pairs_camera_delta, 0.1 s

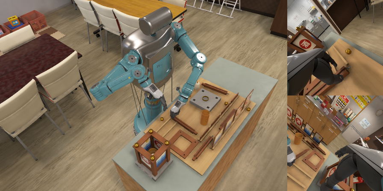R 80 43 1252, 10 68 72, 73 45 -52, 96, tips 15 -12 123, 21 106 124, 4 106 125. L 226 142 1543, 10 68 73, 71 -56 42, 20, tips 15 -22 124, 16 -71 125, 6 -44 74. Base. Camera 2101, -10 -68 -73

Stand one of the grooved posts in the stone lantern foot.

R: position x=+0 y=+0 z=+0 | L: position x=+3 y=+18 z=+17 rotation rx=-0.1 ry=+0.0 rz=+0.0 grip=-1 thumb thumb_x=+0 thumb_y=-1 thumb_z=+0 index index_x=-1 index_y=-1 index_z=-1 middle middle_x=+0 middle_y=-1 middle_z=+0
